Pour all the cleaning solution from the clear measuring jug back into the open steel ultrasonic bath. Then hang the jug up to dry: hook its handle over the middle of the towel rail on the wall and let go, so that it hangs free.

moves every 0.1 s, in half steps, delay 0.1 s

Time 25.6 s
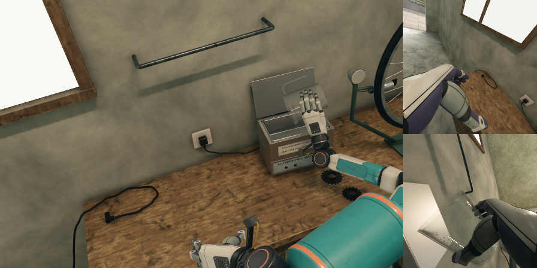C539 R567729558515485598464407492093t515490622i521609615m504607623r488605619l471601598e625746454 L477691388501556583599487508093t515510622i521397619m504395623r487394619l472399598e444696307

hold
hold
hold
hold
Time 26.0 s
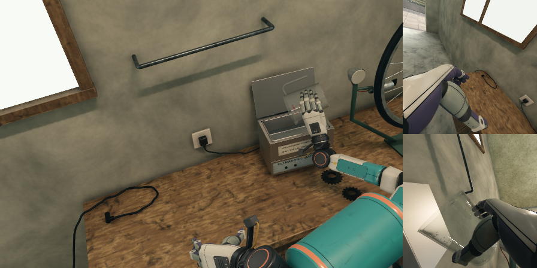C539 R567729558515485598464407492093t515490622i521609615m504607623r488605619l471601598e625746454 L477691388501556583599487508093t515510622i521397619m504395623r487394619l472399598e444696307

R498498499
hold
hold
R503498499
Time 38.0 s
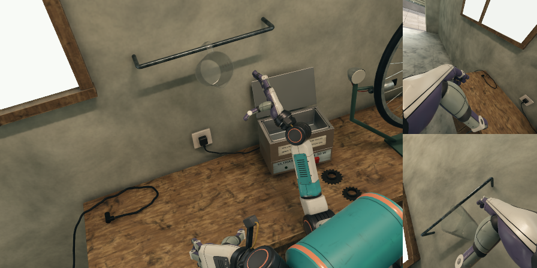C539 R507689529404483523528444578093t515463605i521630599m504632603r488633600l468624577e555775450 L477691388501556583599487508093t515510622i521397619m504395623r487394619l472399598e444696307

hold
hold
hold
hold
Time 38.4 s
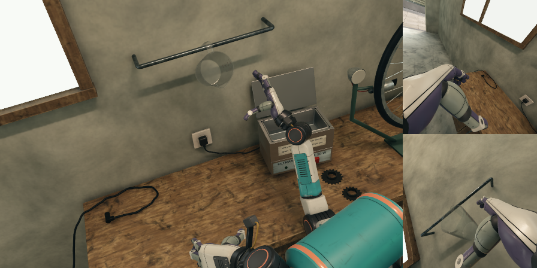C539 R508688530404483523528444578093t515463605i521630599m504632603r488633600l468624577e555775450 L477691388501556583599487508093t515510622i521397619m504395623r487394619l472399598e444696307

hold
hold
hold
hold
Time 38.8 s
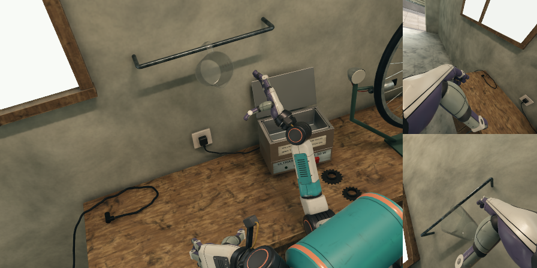C539 R508688530404483523528444578093t515463605i521630599m504632603r488633600l468624577e555775450 L477691388501556583599487508093t515510622i521397619m504395623r487394619l472399598e444696307

hold
hold
hold
hold
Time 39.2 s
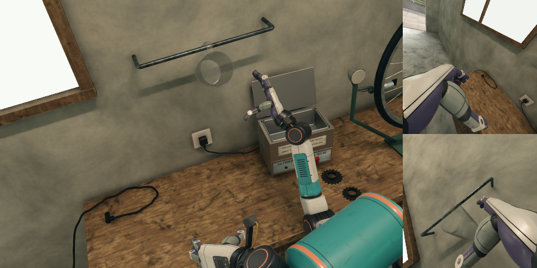C539 R507688530404484523528444578093t515463605i521630599m504632603r488633600l468624577e555775450 L477691389501556583599487508093t515510622i521397619m504395623r487394619l472399598e444696307

R501498498
hold
R496500499
hold
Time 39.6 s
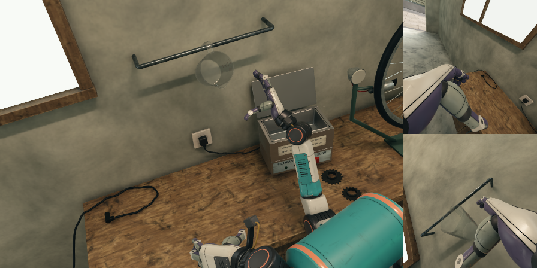C539 R508688530404484523528444578093t515463605i521630599m504632603r488633600l468624577e556775450 L477691388501556583599487508093t515510622i521397619m504395623r487394619l472399598e444696307

hold
hold
hold
hold
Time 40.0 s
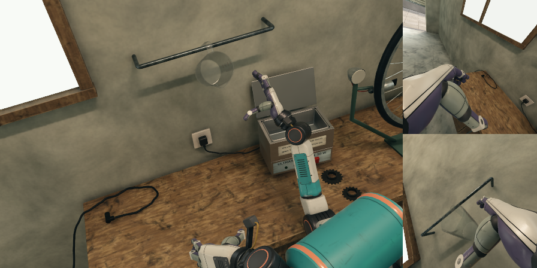C539 R507688530404483523528444578093t515463605i521630599m504632603r488633600l468624577e555775450 L477691388501556583599487508093t515510622i521397619m504395623r487394619l472399598e444696307

hold
hold
hold
hold
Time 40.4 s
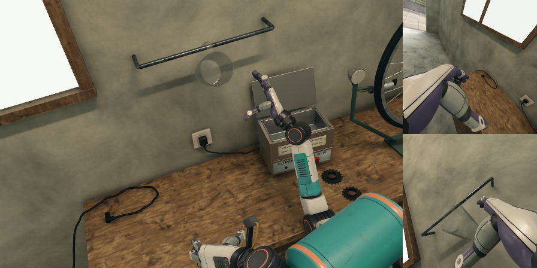C539 R507688530404483523528444578093t515463605i521630599m504632603r488633600l468624577e555775450 L477691388501556583599487508093t515510622i521397619m504395623r487394619l472399598e444696307

hold
hold
hold
hold
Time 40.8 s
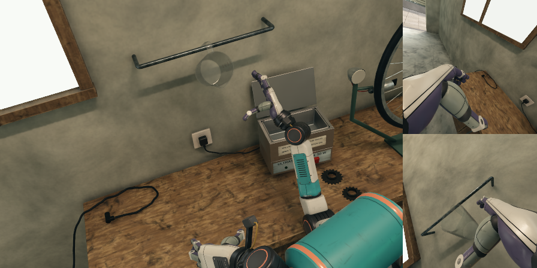C539 R507689530404484523528444578093t515463605i521630599m504632603r488633600l468624577e555775450 L477691388501556583599487508093t515510622i521397619m504395623r487394619l472399598e444696307

R503500499
R504500501
hold
R503498499
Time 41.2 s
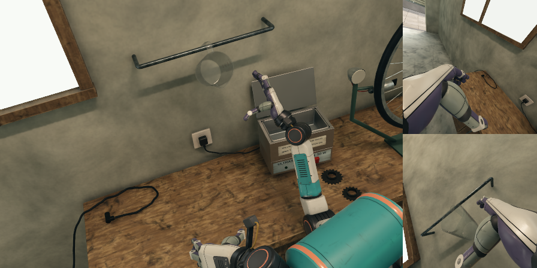C539 R508689529404483523528444578093t515463605i521630599m504632603r488633600l468624577e555775450 L477691388501556583599487508093t515510622i521397619m504395623r487394619l472399598e444696307

hold
hold
hold
R498498499
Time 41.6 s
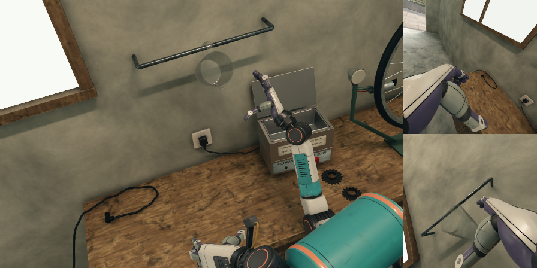C539 R508689530404483523528444578093t515463605i521630599m504632603r488633600l468624577e556775450 L477691388501556583599487508093t515510622i521397619m504395623r487394619l472399598e444696307

hold
hold
hold
hold
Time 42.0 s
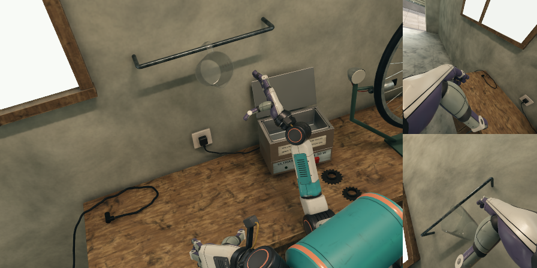C539 R507688530404483523528444578093t515463605i521630599m504632603r488633600l468624577e555775450 L477691388501556583599487508093t515510622i521397619m504395623r487394619l472399598e444696307

hold
hold
hold
hold
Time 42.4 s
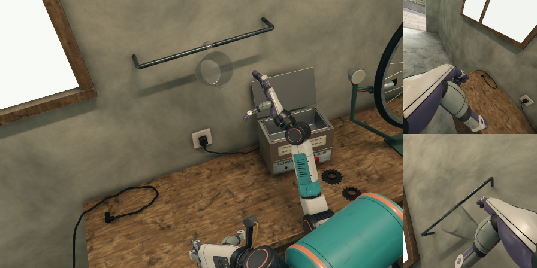C539 R507689530404484523528444578093t515463605i521630599m504632603r488633600l468624577e555775450 L477691388501556583599487508093t515510622i521397619m504395623r487394619l472399598e444696307

R503500499
R498500499
R498498499
R498498499
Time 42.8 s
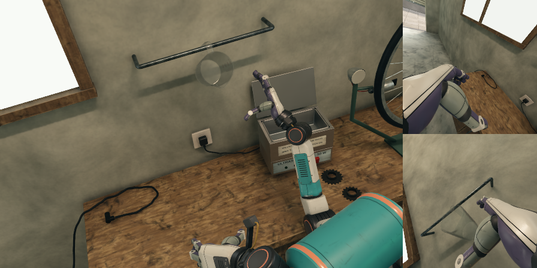C539 R508689530404484523528444578093t515463605i521630599m504632603r488633600l468624577e556775450 L477691388501556583599487508093t515510622i521397619m504395623r487394619l472399598e444696307

hold
hold
hold
R506498499
hold
hold
R500500500
hold
hold
hold
hold
R501498498
done
